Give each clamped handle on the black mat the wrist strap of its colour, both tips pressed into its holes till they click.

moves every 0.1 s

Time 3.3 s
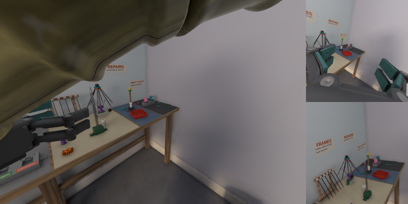C519 R447531309526508596596506474112e539475271

hold
B503500503
B510500510
B520500519
B531501529
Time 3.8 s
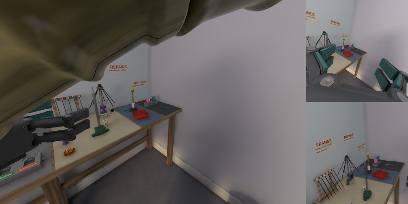C519 R447531309526507596596506474112e539475269

B540501539
R499500501 B548502546
B556503553
B561503558
B565504561
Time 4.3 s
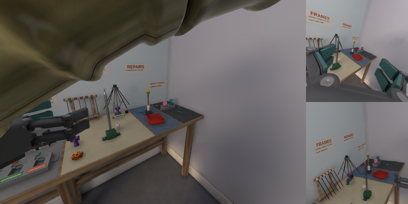C519 R446531309526508596596506474112e539475267

B568504565
B569504564
B569504563
B567504562
B562504558
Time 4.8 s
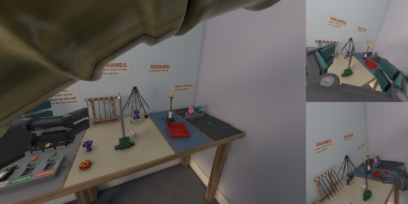C520 R446531309526508596596506474112e538474267

R499500499 B556503552
B549502545
B540502538
B532502530
B522501519
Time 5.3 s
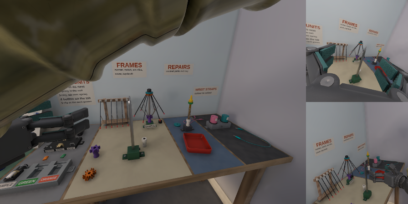C520 R446531309526508596596506474112e539474269

R501500500 B511501508
hold
hold
hold
hold
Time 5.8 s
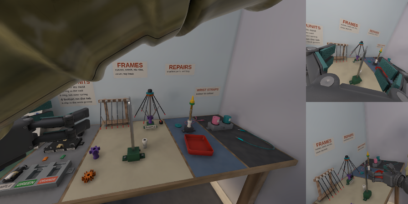C519 R447531309526508596596506474112e539475271

hold
B500500500
R500499500
R500495500e500495500
R500490500e500490500
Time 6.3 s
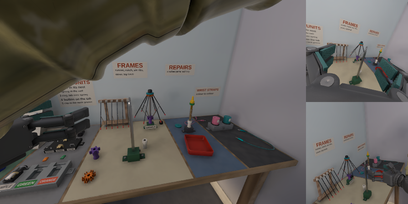C519 R447531309526508596596506474112e539475271

R500486500e500485500
R500483500e500482500
R500478500e501479500
R500473499e502477499
R500474500e501478499
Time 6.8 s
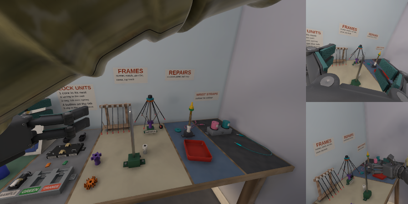C519 R447530309526508596596506474112e539475271

R500477500e501479499
R500480500e500480500
R500481500e499480500
R500480500e499479500
R500478500e500478500
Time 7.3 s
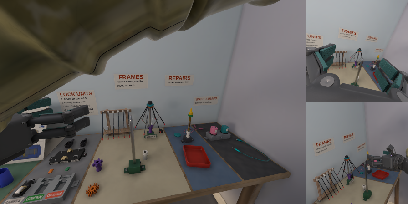C519 R447529310526508596596506474112e540475271

R500479500e499479501
R500479500e499479500
R499480500e499479500
R500479499e500479500
R500478500e501479500
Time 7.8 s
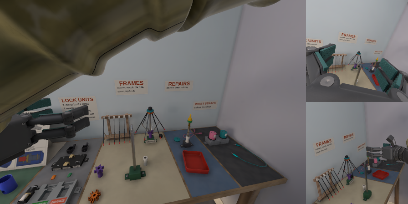C519 R447530309526508596596506474112e540475271

R500479500e500479500
R500479500e500479500
R500479500e500479500
R500479500e500479500
R500480500e499479500
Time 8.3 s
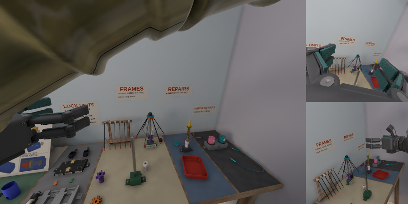C519 R447529310526508596596506474112e540475271

R500479500e499479500
R500479500e500479500
R500480500e500480500
R500480500e500480500
R500480500e500480500
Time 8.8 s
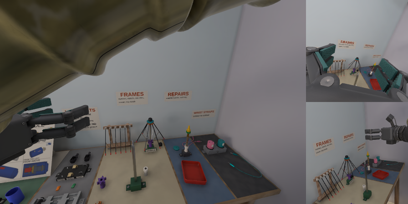C519 R447530310526508596596506474112e540475271

R500482499e499480501
R500486499e497481502
R500492500e497488501
hold
hold
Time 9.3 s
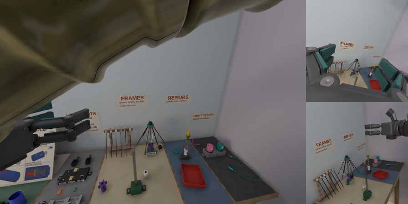C519 R447532309526508596596506474112e539475271

R500498500
hold
hold
R511499505499502500460e508493490
R523499510497504500460e517488482
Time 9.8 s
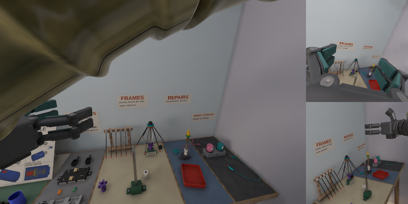C519 R450531311528508596596506472101e540474269

R537500514495505500460e529492490
R547504518495505499460e537492489
R551509521495504499478e539491485
R550512520495504500500e540497493
R549514518495503500500e542504505
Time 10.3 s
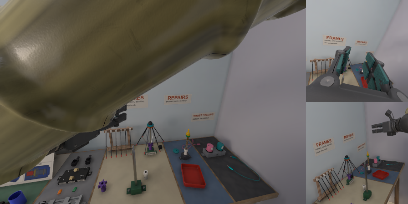C519 R474535321535516592593502464045e558469264

R549517520495503500500
R549519520495502501500
R548521518496501501500
R547521517496501500500
R546522518496501500500
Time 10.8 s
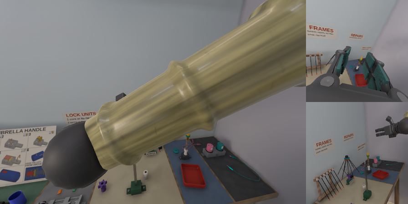C519 R500546332537524590592500462045e582475269

R546523519496500500500
R546524518497499501500
R546524516497499501500
R545525516497499500500
R544526517497499500500
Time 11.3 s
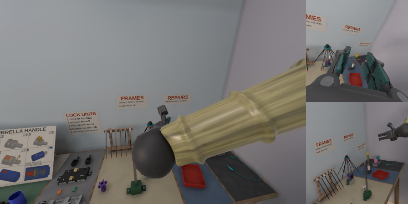C519 R525560341535529589593498464045e606485271

R544527517497498501500
R545527517497498501500
R545527516497498501500
R543527516497497500500
R543528516497497500500
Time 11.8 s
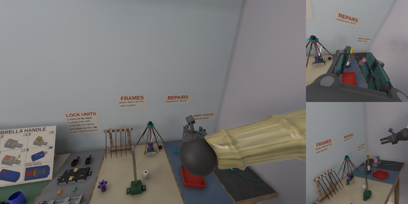C519 R549575351531534589595497468045e631499268

R544529516497497501500
R544529516497496501500
R543530516497495500500
R542530516497495500500
R542530516498495501500
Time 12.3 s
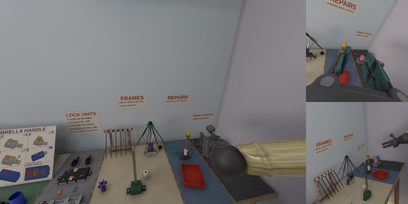C519 R572591360523539589597496476045e654518258

R543530516497495501500
R542530515497494500500
R542531516497494500500
R541531515497493501500
R541531515497493501500
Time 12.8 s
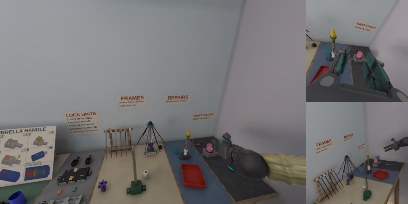C519 R595608369513544589599497487045e669536245

R541532515498492501500
R541533516497491500500
R540533516497490500500
R539532516497490501500
R539533515497489501500
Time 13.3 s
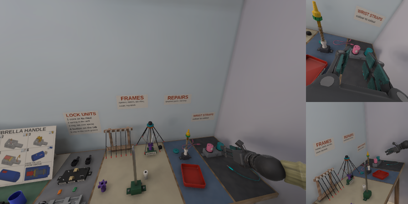C519 R616626377497549587600497505045e677548235

R539534515496487500500
R538535515496485500500
R535534515496483500500
R529532512496482500500
R523527510496483500500
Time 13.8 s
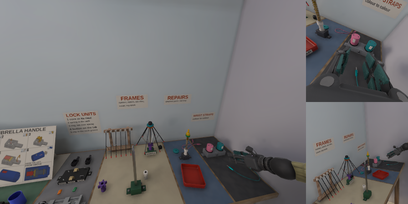C519 R635645384472555579594499535045e676549239

R515520507497485500500
R509514504497487500500
R505511502498492499500
R502508502
R500505500500499500500
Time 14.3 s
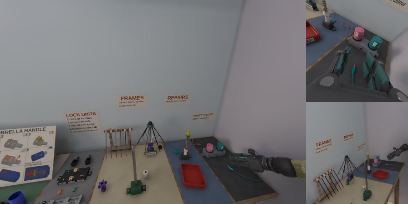C519 R639652386460557571587500549045e673547248

R499501500
hold
hold
hold
hold
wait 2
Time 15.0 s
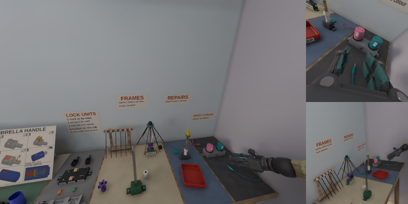C519 R639652386459557571587500550045e673548248

R499499500
hold
R499499500
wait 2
R501504502500500500480
R503509503
R504515503
R504520503500501499500
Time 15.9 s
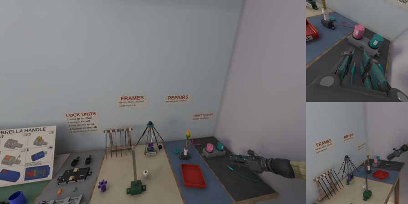C519 R640655387459557571587500550025e674551250

R502522502
R501523501
R501522500
R501521500
R500517500
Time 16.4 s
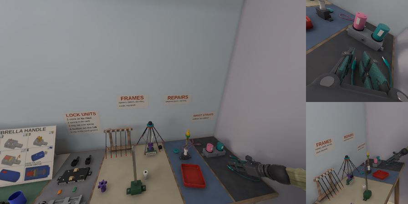C519 R641667388460558571587500549025e675561252

R499514499
R499509500
R500506500
hold
hold
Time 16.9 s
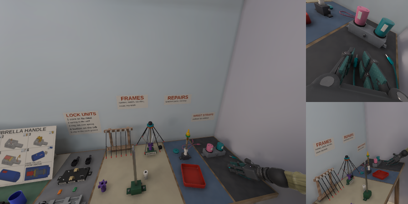C519 R641671388460557572587500549025e676565252

R500502500499500500500
R499501500499500500475
hold
hold
R500500500
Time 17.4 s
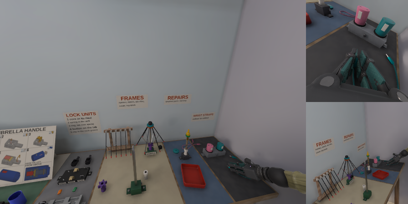C519 R641671388460558571587500549011e676564253

hold
hold
hold
R493497491
R486494481500500499500
R477488471502498496500
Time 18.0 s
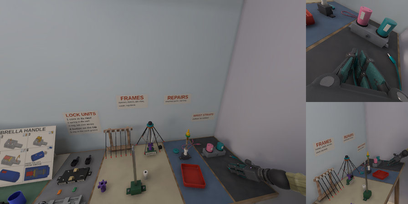C519 R638671384460558571587500549010e677563249

R471485463503495493500
R468485462504492490500
R468486464504490487500
R470487466504489485500
R470487468505489485500
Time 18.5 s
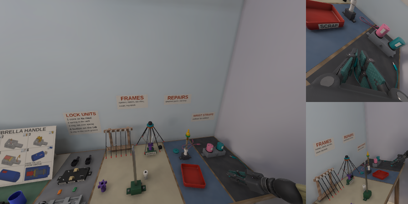C519 R623663364463560571578479559010e679556234

R472487471505489486500
R474487474504489485500
R475488477504489485500
R476489480504489485500e491474501
R478489481504488485500e490473503
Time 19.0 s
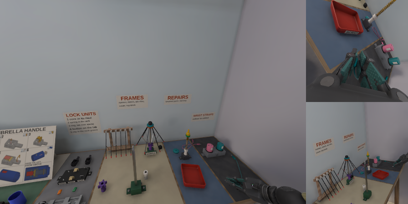C519 R610657350465563569556454569010e677545229

R481490483504488486500e488472505
R482490486504489486500e488473506
R483490489504489486500e487473509
R485490492504489486500
R486492493504488486500
